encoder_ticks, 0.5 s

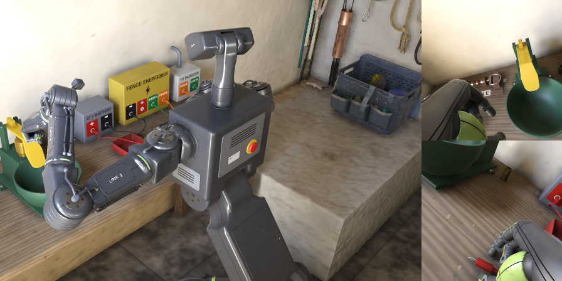R joints 67 22 -103 121 22 -74 102, 350 51 15, -6 22 -97, 97 24 -1, 15, tips 15 26 124, 15 68 125, 6 43 74, -10 40 66, -21 39 60. L joints 95 96 -61 131 87 -88 57, 347 377 322, 5 -17 -98, -94 -35 1, 15, tips 15 -26 124, 15 -68 125, 6 -44 74, -10 -40 66, -21 -39 59. Torso joints 393. Base. Camera -778 1059 1181, 52 -66 -55, -75 -65 8
2805,2294,872,3424,2294,1202,3211,15,15,26,124,15,68,125,6,43,74,-10,40,66,-21,39,60,3130,3146,1357,3535,3040,1047,2702,15,15,-26,124,15,-68,125,6,-44,74,-10,-40,66,-21,-39,59,393,0,0,2048

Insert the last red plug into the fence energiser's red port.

2805,2293,872,3424,2293,1201,3211,2,15,35,125,15,59,125,6,43,74,-10,40,66,-21,39,59,3130,3146,1357,3535,3040,1047,2702,15,16,-26,124,15,-68,125,6,-44,74,-10,-40,66,-21,-39,59,393,0,0,2048
